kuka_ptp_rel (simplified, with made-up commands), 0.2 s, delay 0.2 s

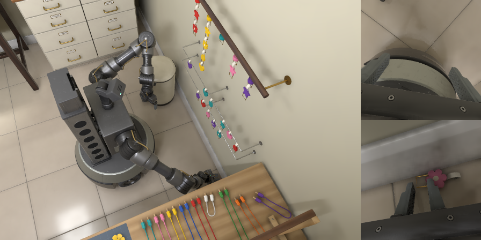R joints 51 48 -118 64 14 -22 -70, 585 -499 35, 71 -9 -70, -13 -99 0, 24. L joints 114 10 -117 141 -58 -1 -122, 330 120 357, 0 0 -100, 39 -92 0, 110. Torso joints 140. Base. Camera -8 -888 2085, 24 40 -88, 89 -45 4

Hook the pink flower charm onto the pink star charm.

R: PTP_REL {A1 0.10, A2 -0.60, A3 0.06, A4 -0.99, A5 -0.59, A6 0.89, A7 0.04}
